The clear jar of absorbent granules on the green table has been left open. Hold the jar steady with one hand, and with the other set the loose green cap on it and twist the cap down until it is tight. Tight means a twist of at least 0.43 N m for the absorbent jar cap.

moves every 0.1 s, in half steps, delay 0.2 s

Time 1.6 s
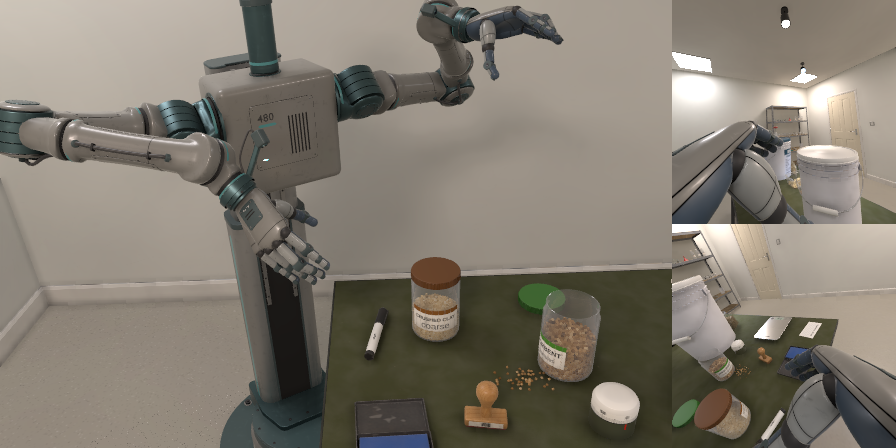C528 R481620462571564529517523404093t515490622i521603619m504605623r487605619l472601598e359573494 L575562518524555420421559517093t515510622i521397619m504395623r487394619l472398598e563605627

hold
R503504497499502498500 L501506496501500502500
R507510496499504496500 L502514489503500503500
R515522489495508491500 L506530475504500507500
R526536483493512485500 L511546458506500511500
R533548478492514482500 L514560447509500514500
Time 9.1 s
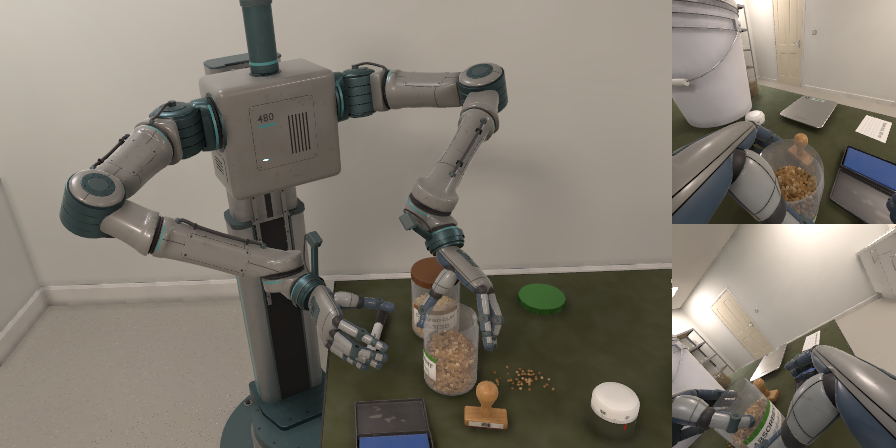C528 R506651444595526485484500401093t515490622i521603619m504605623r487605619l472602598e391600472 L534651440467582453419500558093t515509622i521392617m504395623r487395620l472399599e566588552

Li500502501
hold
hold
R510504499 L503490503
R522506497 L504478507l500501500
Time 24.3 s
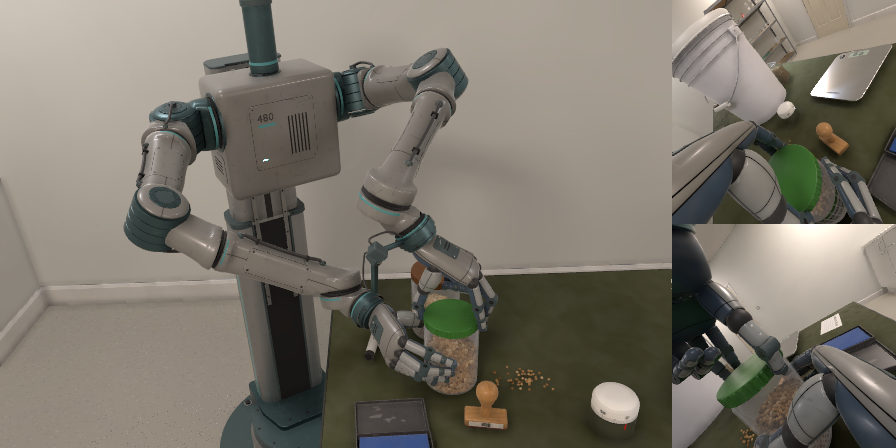C528 R531659440595526484484500401079t515498622i521592622m505592623r488590620l473586605e416608470 L534644440500600500413500548078t516503623i524408622m505410623r492469575l482469567e545574532

L497500499501584502500r500501496
L497500499501584502500r500501496l501501496
L497500499501582502500
L498500501501570502500r500501496l500500497
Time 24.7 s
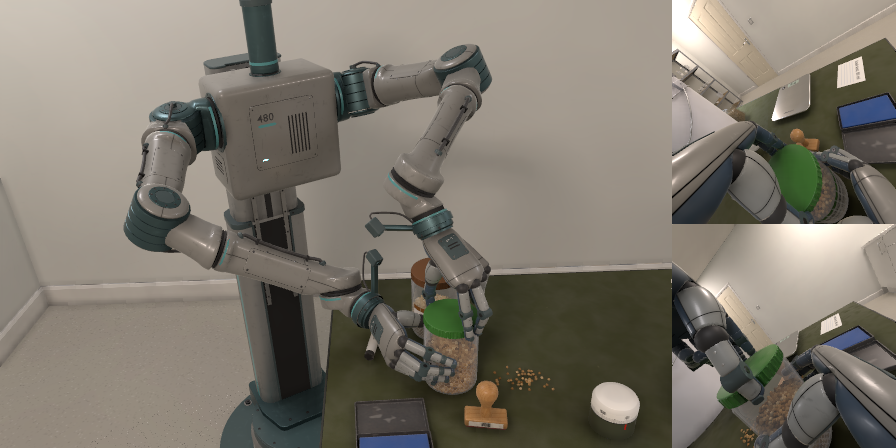C528 R531659441595526485484500401079t515498622i521592622m505592623r488590620l473586605e416608470 L533644440501600500457500590078t516503622i525409622m506410623r492470572l484469563e557577542

L498500501501552502500i498516501r500501496l500500498
L498500501501530504500
Lr500500496l500499498
Rm499493500r501494501 L500500500503502501500
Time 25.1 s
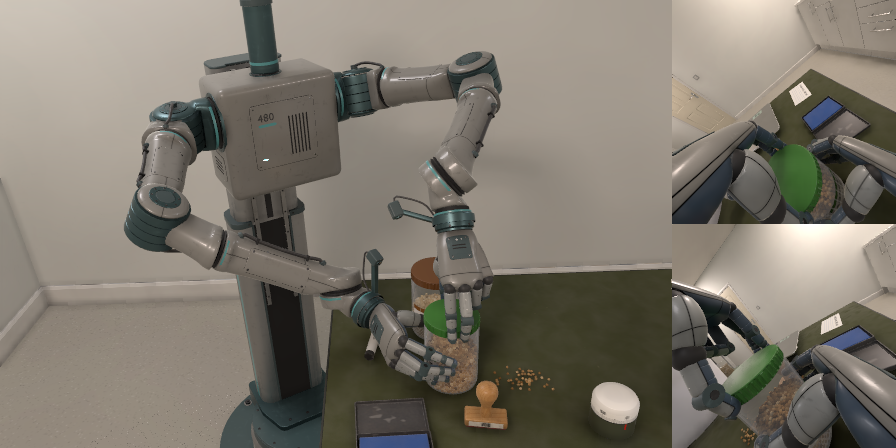C528 R531659441595526485484500401079t515498622i522592622m505592623r488590620l473586605e416608470 L533644440501600499502501600078t515503622i524409622m506410623r492471567l483470559e561581546

hold
Lr500500497
Rr500496500 Lt500473499i498512501m501514498r500500498
L498498501t500491501i499504501m500505500r499500500
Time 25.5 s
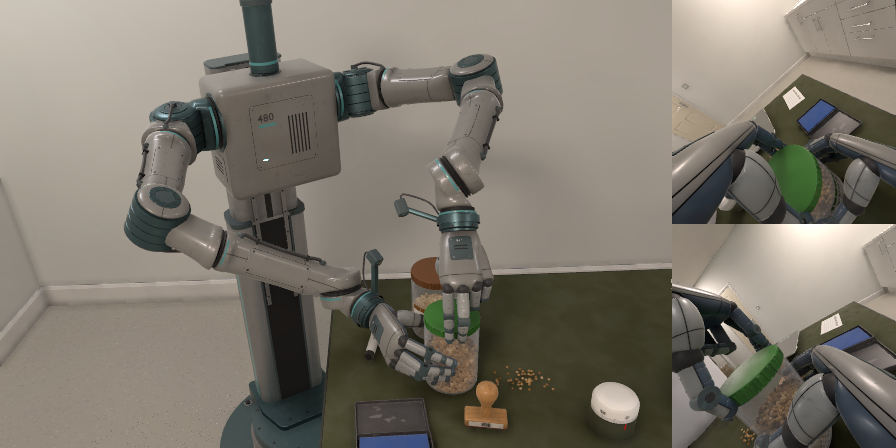C528 R531659441595526485484500401079t515498622i522592622m504592623r488590620l473586605e416608470 L533644440500600499504501600078t515503622i524409622m506410623r492471564l483469557e561582546

Lt500501500i500499500m500499500r500500501
Lt500503500i500497499m500497500
Lt500504500i500496499m500495500
L500498500t500505500i500488497m501485500r500500504l500500502
Li500489496m501484499r499498509l500500505
Li500493498m501491500l499500510
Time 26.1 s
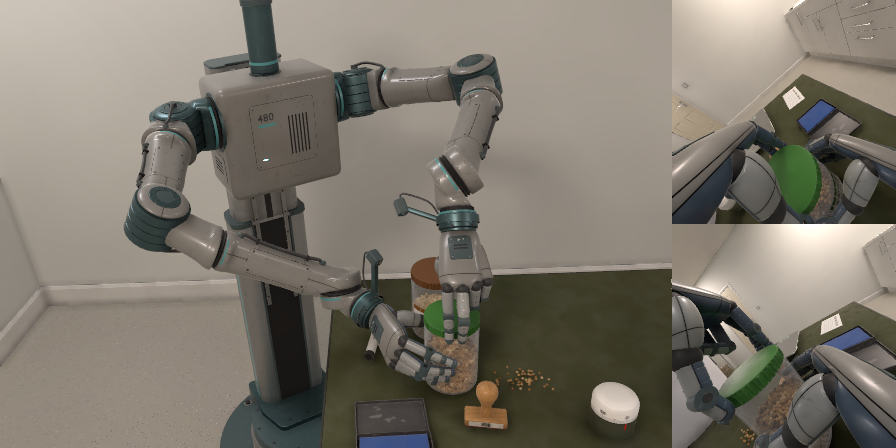C528 R531659440595526485484500401079t515498622i521592622m504592623r488590620l473586605e416608470 L533643440500600500504500600087t515507622i524404622m505405623r492471565l483469557e561581546

L500500500500496500500i500499500m500499500r499498508l499499507
L502500499500474500500m500502500l499499507
L502502499500450500500r500499503l500499505e487484487
L502502499499426498500
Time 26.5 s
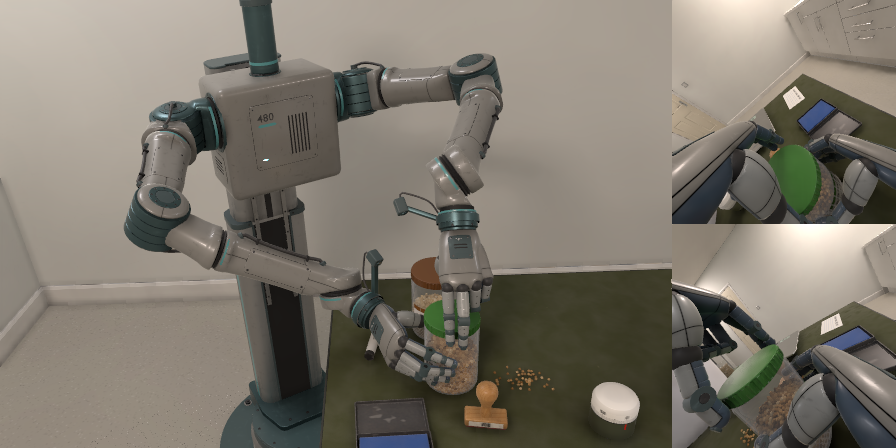C528 R531659440595526485484500401079t515498622i521592622m504592623r488590620l473586605e416608470 L533643440500600500501500600093t515510622i524396619m506394623r491469575l482468566e561580546

L503502501499410498500
L502500499499402498500
L502500499499400498500l500500501
L503500501499400498500
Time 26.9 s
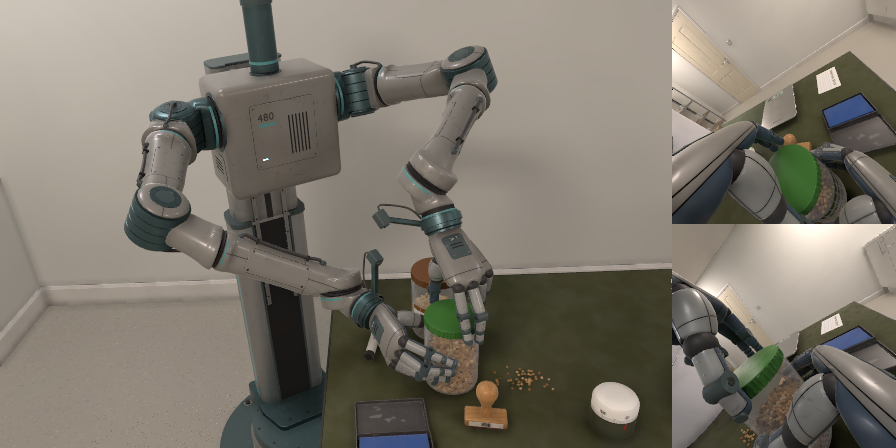C528 R531659440595526485484500401079t515498622i521592622m504592623r488590620l473586605e416608470 L533644440499600500446500584093t515510622i524396619m506395623r491468578l482468570e552574538

L501500502499400498500
L501500502502400499500
L499502503502402499500t500495500i500505502m500505500
L497502503502416499500
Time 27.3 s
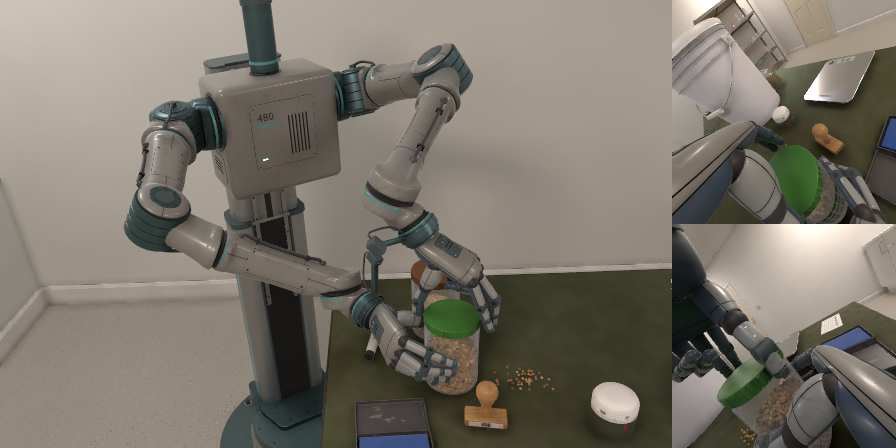C528 R531659440595526485484500401079t515498622i521592622m504592623r488590620l473586605e416608470 L534644440500600499403500525093t515510622i524396619m506395623r491468578l482468570e535574526

L497502503500436500500m500505500
L498500501500466500500t500497499i500505501m500505500
Lt500501500i500505501m500505500
L500502500500498500500i500503501m500505500
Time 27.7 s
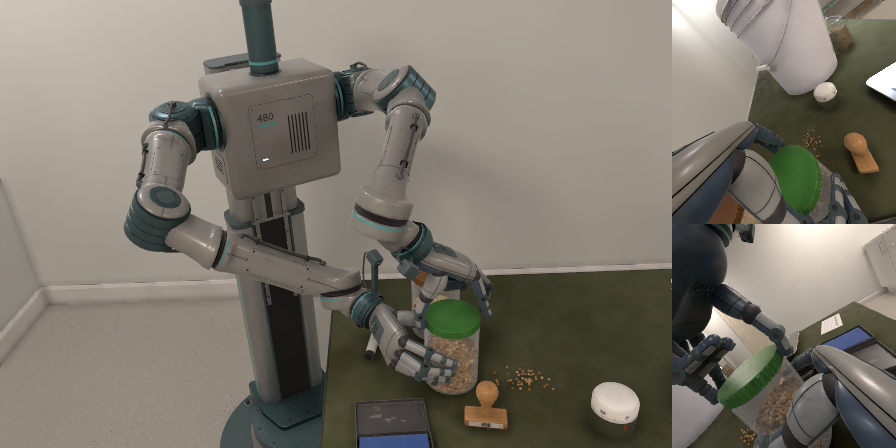C528 R531659440595526485484500401079t515498622i521592622m504592623r488590620l473586605e416608470 L534644441500600499405500470090t515505622i524401621m506400623r491468578l482468570e521581519

Li500505501m500505500
Li500513502m500505500
L500502500502504499500t500501500i500497499m500505500
L500502500502522499500m500505500
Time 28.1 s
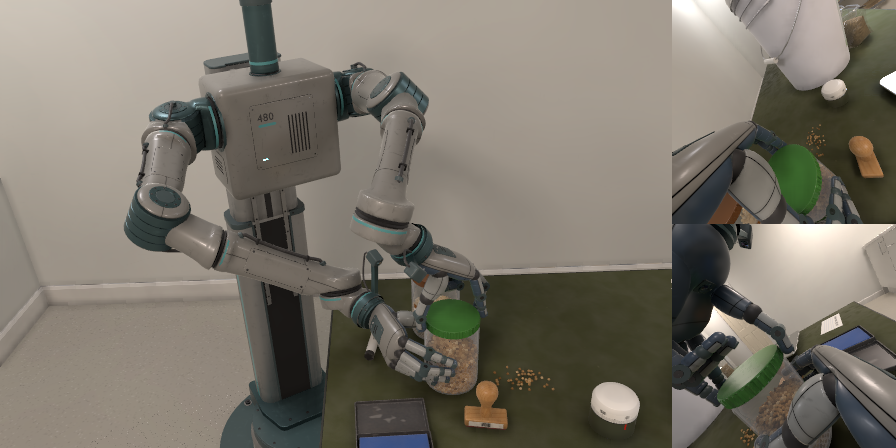C528 R531659440595526485484500401079t515498622i521592622m504592623r488590620l473586605e416608470 L534644441500600499405500468085t515506622i524406622m506406623r491468578l482468570e520581518

L501502497500544500500m500505500
L501502497500566500500t501489501i499514502m501506500r500501499l501500500e575468534
L499500496501582502500t501476501i499522502m501511499r500501496l501501497
Rm501493500r500494501 L499500496501588502500t501465500i498525502m501517498l502501496
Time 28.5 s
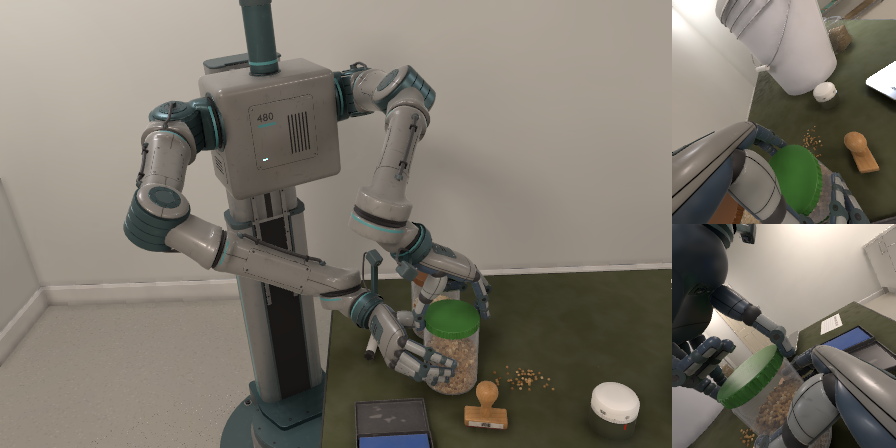C528 R531659440595526485484500401079t515498622i521592622m504592623r488590620l473586605e416608470 L534644441501600500401501489085t515507622i524403621m505410623r491468578l482468570e530576522

L499500496501588502500i499519501r500501496
L497500497501586502500t501465498i498520500m500518497r500501496l502500496
Rr500496500 L495500497501584502500r500501496l501501496
L496500499501574502500t501465498r500501496l501501496
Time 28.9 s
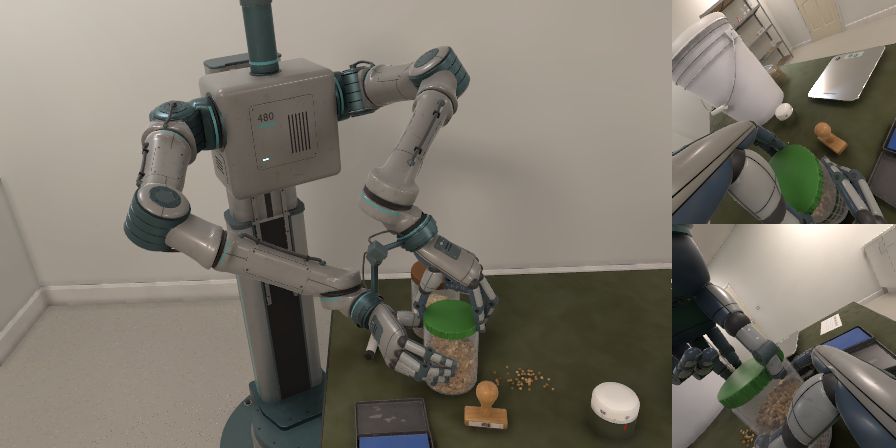C528 R531659440595526484484500401079t515498622i521592622m505592623r488590620l473586605e416608470 L534644440501600500415500552078t515504623i524410623m506412623r492470574l483469566e546573533

L497500499501558502500t497465498r500501496l501501496
L497500499501534502500t493466498r500501496
Lt490466498i500521500r500501496
Rt497534497r501495500 Lt489466498m503516498r500501496l500499499
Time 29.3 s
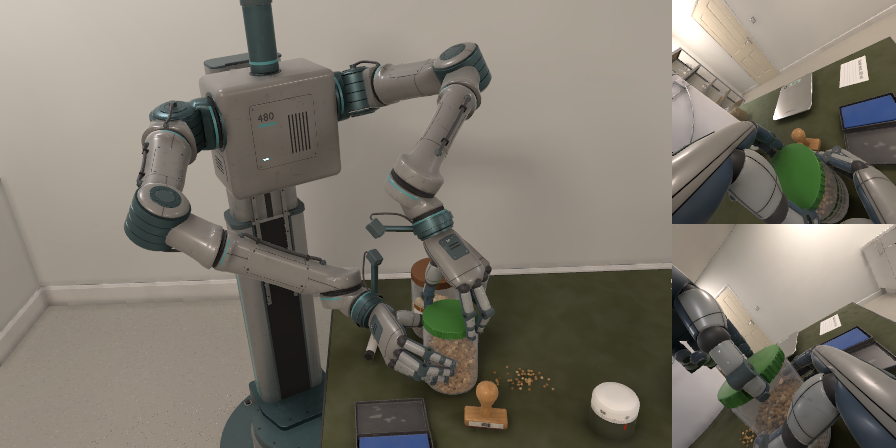C528 R531659440595526483483500401078t516499623i521592622m505591623r488590620l473586605e416608470 L534644440501600500448501585077t522504623i523410622m504413623r492471570l484470560e554575540

L496502501
L496502501501508502500t488466498r500500496l500499499
L496502501501530502500
L496502499503550501500t487466497i500521500l500499499
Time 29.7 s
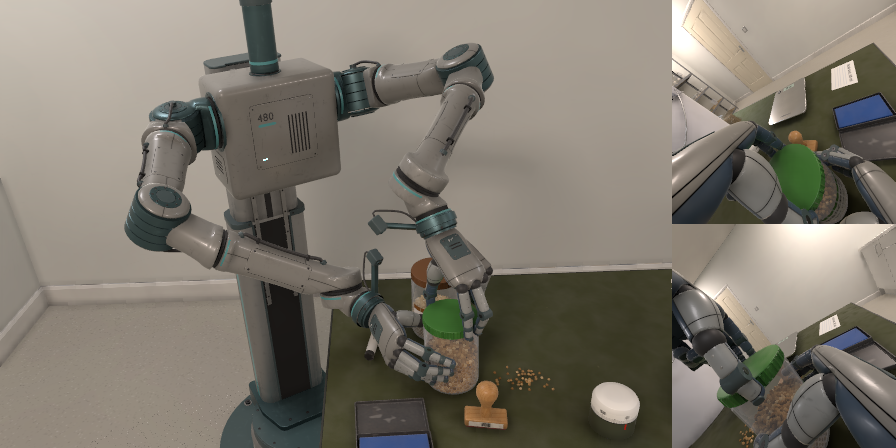C528 R531659440595526483482500402078t516498623i521592622m505591623r488589620l473586605e416608470 L534644440501600499450501587077t520504623i523410622m504412623r492472567l483470558e555575540

L496502501503538501500
L496502501503518501500
Rt496535497r500494501 L496502501
hold
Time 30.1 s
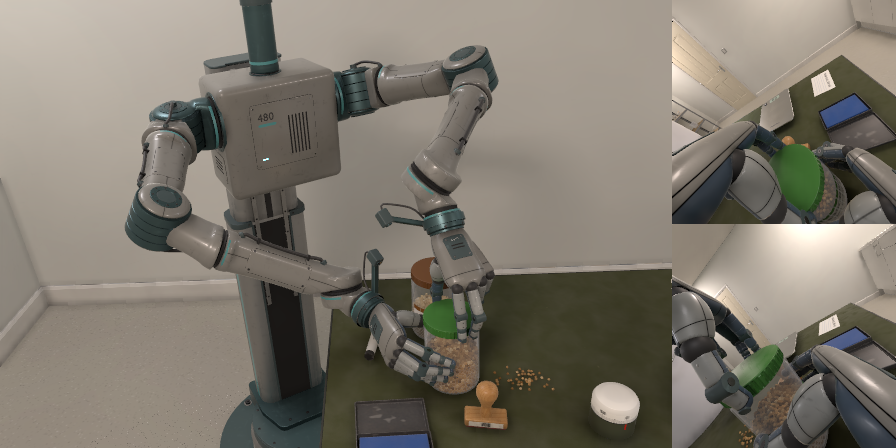C528 R531659440595526483482500402077t516498623i521591622m505591623r488589620l473586605e417608470 L533644440501600499471501596077t518504623i524410622m504412623r492472565l483469557e558577543

Rt496527499i500486501m500496500r500496500 Lt495475500i500515501m502513499
Rt499509501i500496501m500499500r500499500 Lt496491501i500505501m501504500
Rt500499500i500501500m500501500r500501500l500501500 Lt500501500i500499500m500499500r500500501
R502500499t500497500i500503500m500503500r500504500l500503499 L498502501503502501500t499503500i500498500m500497500r500500501
